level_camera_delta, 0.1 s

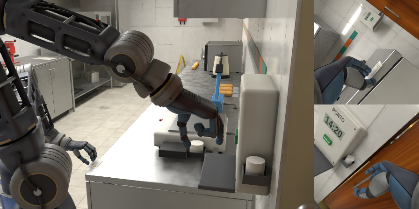R 87 240 578, 15 98 12, 98 -14 -10, 31, tips 13 10 104, 13 69 106, 5 37 62, -8 34 55. L -295 614 1267, 59 79 -15, -77 61 19, 18, tips 13 -24 105, 17 -55 106, 4 -54 105, -10 -55 102. Camera 625, 0 28 96, 100 1 0

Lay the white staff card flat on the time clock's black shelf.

R500500500500500500501t500500500i500500500m500500500r500500500 L500504499496500483500t500501499i500500500m500500500
